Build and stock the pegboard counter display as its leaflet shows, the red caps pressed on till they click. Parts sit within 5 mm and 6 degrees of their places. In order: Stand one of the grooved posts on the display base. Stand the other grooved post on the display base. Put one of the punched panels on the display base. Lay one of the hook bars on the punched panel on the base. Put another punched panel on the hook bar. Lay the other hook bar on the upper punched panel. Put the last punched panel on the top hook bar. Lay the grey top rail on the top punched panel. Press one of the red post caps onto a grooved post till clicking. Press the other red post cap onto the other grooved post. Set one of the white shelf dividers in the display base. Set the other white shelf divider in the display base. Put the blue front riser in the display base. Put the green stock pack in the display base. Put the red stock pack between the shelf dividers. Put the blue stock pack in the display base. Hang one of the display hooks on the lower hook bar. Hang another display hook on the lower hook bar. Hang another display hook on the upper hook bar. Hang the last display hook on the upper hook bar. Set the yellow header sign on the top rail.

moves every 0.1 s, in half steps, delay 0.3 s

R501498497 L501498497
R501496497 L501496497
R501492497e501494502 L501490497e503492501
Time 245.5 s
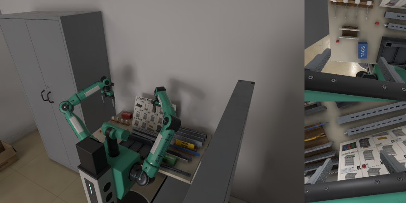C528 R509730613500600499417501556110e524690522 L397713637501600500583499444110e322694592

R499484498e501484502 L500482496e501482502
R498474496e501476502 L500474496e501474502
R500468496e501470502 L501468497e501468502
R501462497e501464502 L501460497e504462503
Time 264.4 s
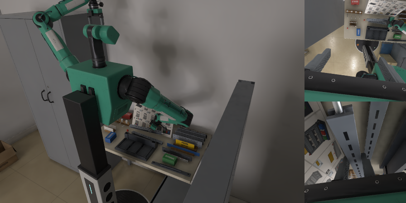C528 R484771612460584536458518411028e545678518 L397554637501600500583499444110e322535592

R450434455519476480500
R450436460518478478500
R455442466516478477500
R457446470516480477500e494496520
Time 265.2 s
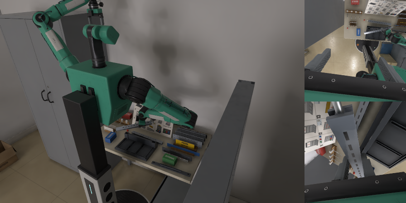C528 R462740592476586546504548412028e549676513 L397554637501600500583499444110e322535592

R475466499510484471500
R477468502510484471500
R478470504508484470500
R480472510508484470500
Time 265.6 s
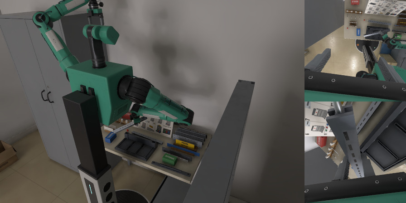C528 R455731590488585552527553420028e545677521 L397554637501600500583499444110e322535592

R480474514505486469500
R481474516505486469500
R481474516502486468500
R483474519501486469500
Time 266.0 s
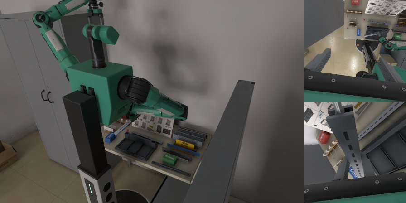C528 R450725592501583556549549428028e538675534 L397554637501600500583499444110e322535592

R482474522498486468500
R480472523496486469500
R481470525496488469500
R481470525495488467500
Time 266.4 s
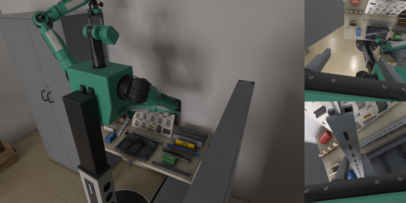C528 R446720597516579559567535435028e528671548 L397554637501600500583499444110e322535592

R479470526493486468500
R480472527492486469500
R481474525491488471500
R482476522492490475500
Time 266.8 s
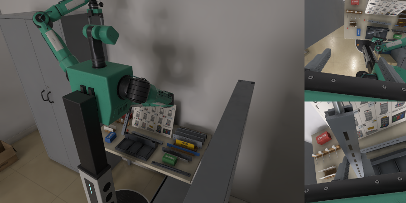C528 R442715602528576558578517440028e517665560 L397554637501600500583499444110e322535592

R487484515495492480500
R494492510496494487500
hold
hold
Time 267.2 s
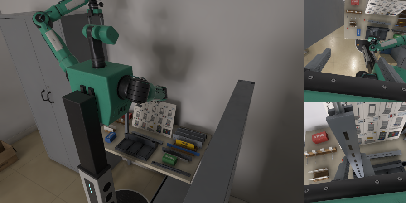C528 R437710609541572556585491449028e506658569 L397554637501600500583499444110e322535592

R500498496502500499500
hold
R497498499
R491500509
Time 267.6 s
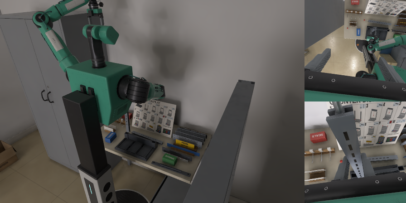C528 R437709611544570556586484451028e504656571 L397554637501600500583499444110e323534592

R484504519499502498500
R481510525
R481516525500502500500
R486520518
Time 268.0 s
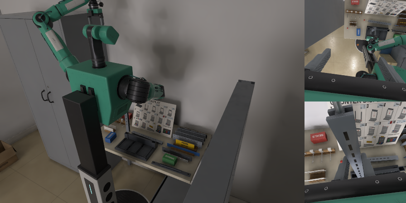C528 R436709612545570556586484451028e502656571 L397554637501600500583499444110e322535592

R493520508
R496518502
R499516498
R499512498
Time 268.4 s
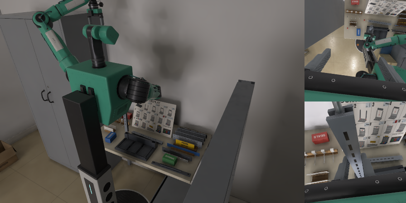C528 R432713617546570555585483450028e497657572 L396554637501600500583499444110e323535592

R500508500
R499502503
R499500503
R499498503
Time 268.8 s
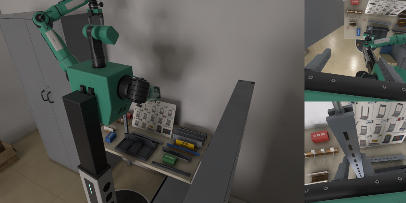C528 R431718618546570555585484450028e495659571 L397554637501600500583499444110e323534592

R500496500502500499500
R500496487511500499500
R504494471519500502500
R505494464521500503500
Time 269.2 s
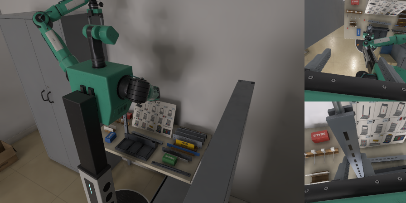C528 R431719620546570555585483450028e495659571 L397554637501600500583499444110e323534592

R506496466520500504500
R504498467519500502500
R503502470517500503500
R505506469515502504500
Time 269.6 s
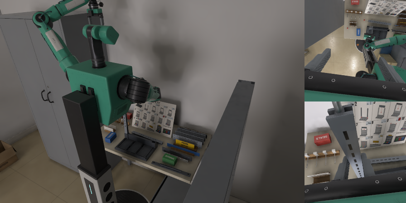C528 R431718615545565562585489449028e496660570 L397554637501600500583499444110e323534592

R506510471513502505500
R505516478509502505500
R505520487
R505520493
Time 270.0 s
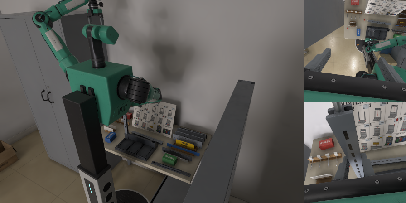C528 R432717608544556570586497448028e498662569 L396554637501600500583499444110e323534592

hold
R503506496496504502500
hold
R502502495
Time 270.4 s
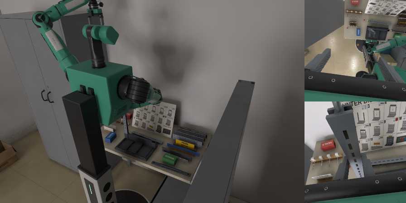C528 R433719606543553573586500449028e498664568 L397554637501600500583499444110e323535592

R503492496
R501478497
R501460497
R500454496
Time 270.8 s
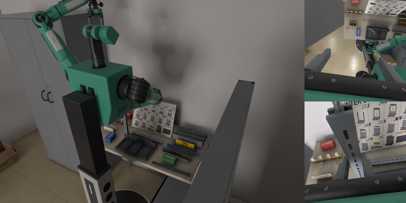C528 R433719606543553573586500449028e498664568 L397554637501600500583499444110e323535592

R500464496500502500500
R501474497497500499500
R505484506490500498500
R511492513481500498500
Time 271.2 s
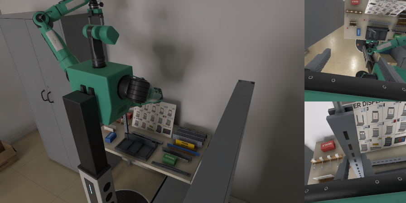C528 R433713606544555571585500448028e499662569 L397554637501600500583499444110e323534592

R514494515476500496500
R514492515473500495500
R511492513479500497500
R507494505488500499500
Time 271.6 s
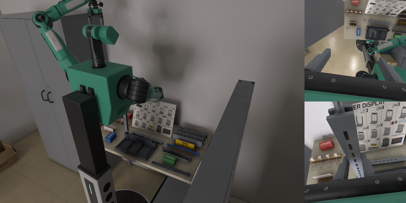C528 R434710607544560566585495448028e501659570 L396554637501600500583499444110e323535592

R503496501495500498500
R501496497
hold
hold
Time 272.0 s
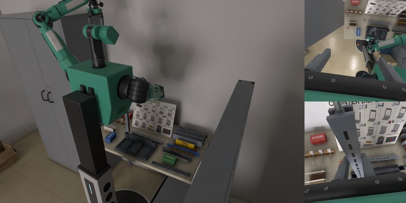C528 R436709611546569556585485450028e503657571 L397554637501600500583499444110e323535592

hold
hold
hold
R503498496
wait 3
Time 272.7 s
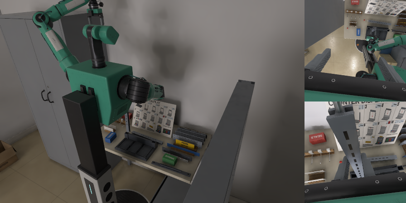C528 R436709611546569555585483450028e502657571 L397554637501600500583499444110e323535592

R493500508
R483504519
R478512524500498500500
R480516523
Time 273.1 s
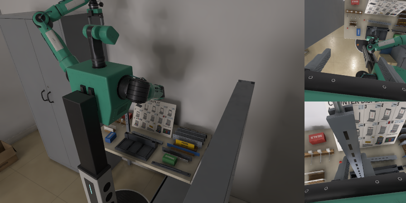C528 R437709611546569555585483450028e503657571 L397554637501600500583499444110e323535592

R486520518
R493520508
R496518502
R499516498
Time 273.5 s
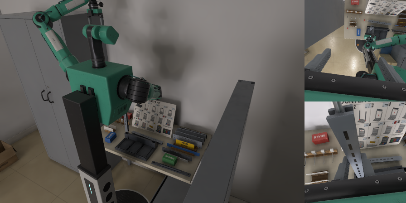C528 R432713617546569555585483450028e498657572 L396554637501600500583499444110e323535592

R499512498
R498506501
R498502501
R499500503
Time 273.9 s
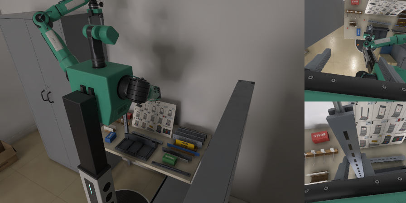C528 R432717618546569556585483450028e496659571 L397554637501600500583499444110e323534592

R499498503
R500496500503500501500
R502496486509500500500
R505496473517500503500
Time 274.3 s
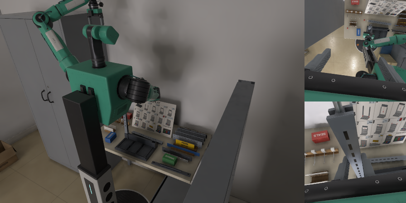C528 R431718619546569556585483450028e495660571 L397554637501600500583499444110e323535592

R506496466521500503500
R503494465521500501500
R503498465519500502500
R504502467517502503500
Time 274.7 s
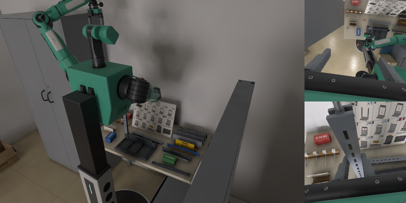C528 R432718616545566561586488449028e496660570 L397554637501600500583499444110e323534592

R505506469515502504500
R506510471513502505500
R505516478
R505520487
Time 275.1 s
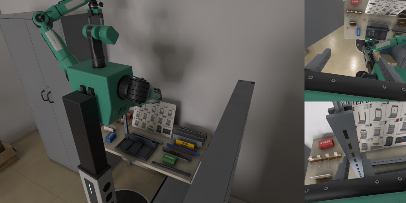C528 R432717609544556570586496449028e498662569 L397554637501600500583499444110e323534592

R505520491
hold
hold
hold
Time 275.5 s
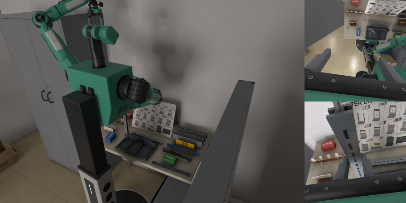C528 R433718605543552574586500450028e498664568 L397554636501600500583499444110e323534592

R503490496e500492504
R503476496
R501460497
R499456494
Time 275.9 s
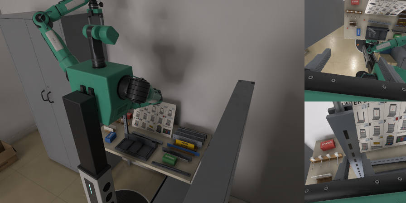C528 R433719605543553573586500449028e499664567 L397554637501600500583499444110e323535592

R500464496
R502474499497500499500
R505484506489500496500
R511490513481500498500
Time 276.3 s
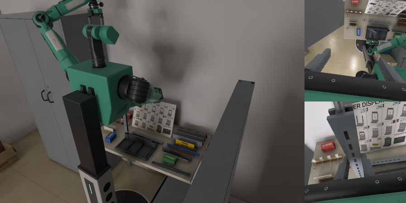C528 R433713605544555571585500448028e500661569 L397554637501600500583499444110e323534592

R512494516477500498500
R514492515474498497500
R512492512480498496500
R508494507488500497500
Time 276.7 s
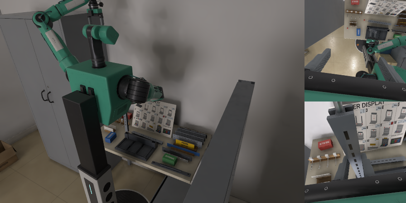C528 R435710608544562565585493448028e501659570 L397554637501600500583499444110e323534592

hold
hold
R500496496500500500500
hold
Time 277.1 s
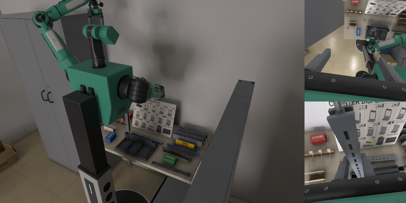C528 R437709611546569556585484450028e503657571 L397554637501600500583499444110e322534592

R499498498
R493502508499500498500
R485506520
R481510525
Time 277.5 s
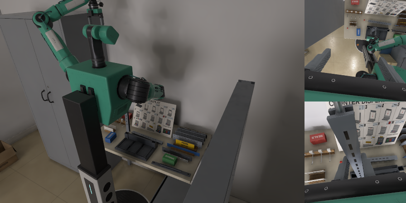C528 R437709611546569556585484450028e503656571 L397554637501600500583499444110e322534592

R481516525500502500500
R486520518
R493522508500500500500
R496518502
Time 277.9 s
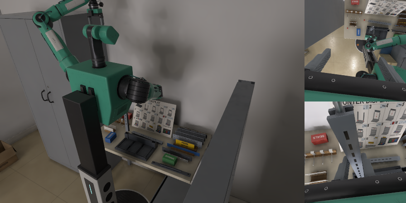C528 R433711616546569555585483450028e499657572 L397554637501600500583499444110e322534592

R499516498
R501512497
R500506500
R499502503
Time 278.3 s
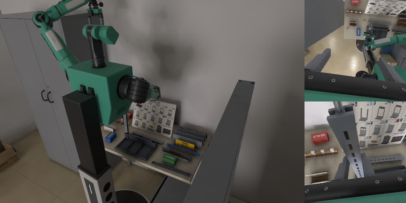C528 R432716618547569555585483450028e496658572 L397554637501600500583499444110e323534592

R497500504
R499498503
R500496500
R502496486509500500500
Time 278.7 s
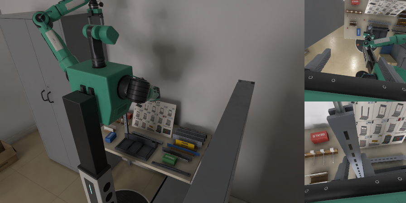C528 R431718619547569555585483450028e495659571 L397554637501600500583499444110e323534592

R504494471516500501500
R505494464519500502500
R505496464520500504500
R504500467519500502500
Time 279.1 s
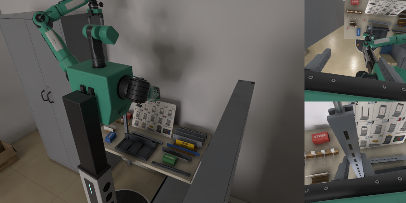C528 R431718618546567557585485449028e495659571 L397554637501600500583499444110e323534592

R502502468517500503500
R505506469515502504500
R506510471512502503500
R505516478506502504500
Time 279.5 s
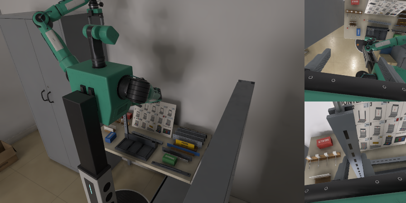C528 R432718612545560566585493448028e497661570 L397554637501600500583499444110e323534592

R506520486
hold
R506520495
R504508498496504502500
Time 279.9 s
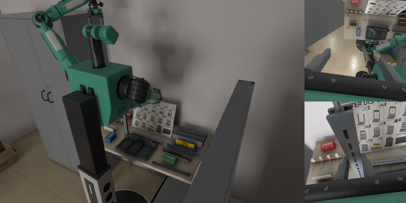C528 R432717606544553573586499449028e498663568 L396554637501600500583499444110e323534592

hold
R503502496
R503492496
R503476496
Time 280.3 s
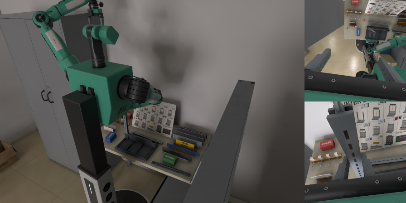C528 R433719606543554572586500449028e499664568 L397554637501600500583499444110e323535592

R501460497
R499456494
R500466496
R502474499497500499500
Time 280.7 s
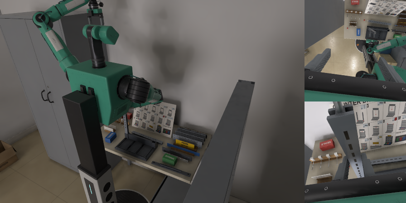C528 R433717606543555571586500448028e499663568 L397554637501600500583499444110e323535592

R505484506489500496500
R511492513480500496500
R512492516477500498500
R514492515474500497500
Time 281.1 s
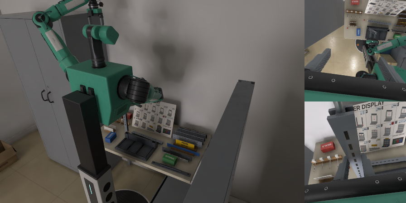C528 R433710606544556570585499447028e500661569 L397554637501600500583499444110e322534592

R512494512480498496500
R508494507488498499500
R503494501493500499500
hold
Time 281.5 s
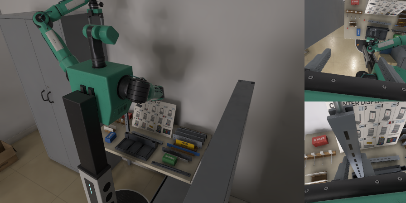C528 R436709610546566559585487449028e502658570 L397554637501600500583499444110e323534592

hold
hold
R493502508501498502500
R485506520501496502500
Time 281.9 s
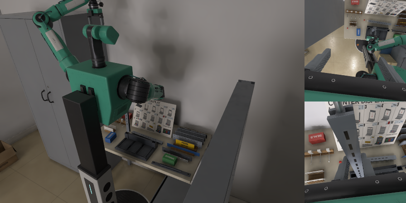C528 R437709611546570555585483450028e503657571 L397554637501600500583499444110e322534592

R482512527501496502500
R482518527500496500500
R484520519500496500500
R491522509
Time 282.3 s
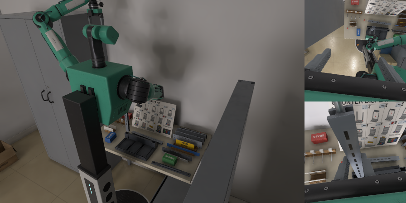C528 R435710614545570556586484451028e501657571 L397554637501600500583499444110e323534592

R498520501
R501516497
R501510497
R499506498
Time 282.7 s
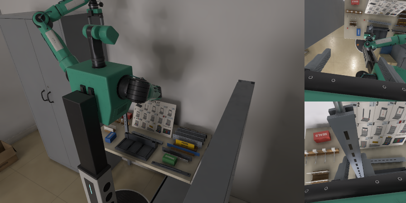C528 R432715619544570556587484453028e498658571 L396554637501600500583499444110e323534592

R496502502
R497500504
R497498504
R500498500503500501500
